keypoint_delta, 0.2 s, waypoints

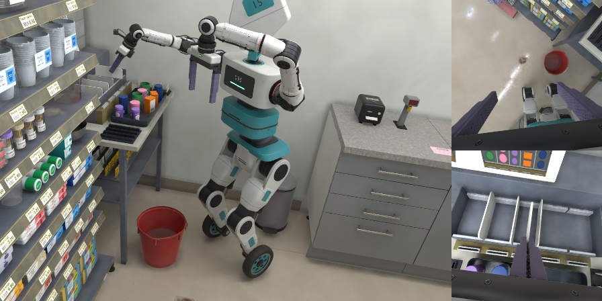R -525 735 2045, -50 86 5, 12 1 99, 3. L -25 571 1444, 0 100 0, -62 0 78, 128. Base. Camera 952, 6 49 87, 99 -12 0

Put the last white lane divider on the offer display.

R482505551500499506499499497 L500500500 B500500500
